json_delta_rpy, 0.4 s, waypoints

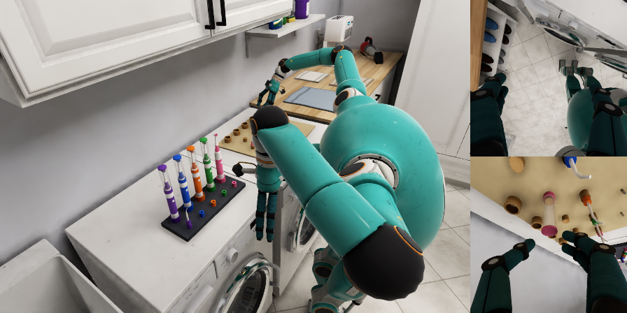R 445 -598 139, 48 33 -81, -60 80 -3, 42, tips 0 -30 146, 12 29 147, -12 29 146. L 246 312 277, 0 1 -100, 0 -100 -1, 126, tips 0 75 145, 12 -74 147, -12 -74 147. Base. Camera 161 804 772, 26 -79 -55, -96 -26 -7

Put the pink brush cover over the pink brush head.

{"right": {"position": {"x": -1.3, "y": -2.0, "z": -42.3}, "rotation": {"roll": -0.4, "pitch": 0.2, "yaw": 0.0}, "grip": 0.34, "thumb": {"thumb_x": 0.0, "thumb_y": 0.5, "thumb_z": 0.1}, "index": {"index_x": 0.0, "index_y": -0.6, "index_z": 0.0}, "middle": {"middle_x": 0.0, "middle_y": 0.7, "middle_z": 0.3}}, "base": {"forward": 0.1, "left": 0.1, "turn_left": 0.0}}
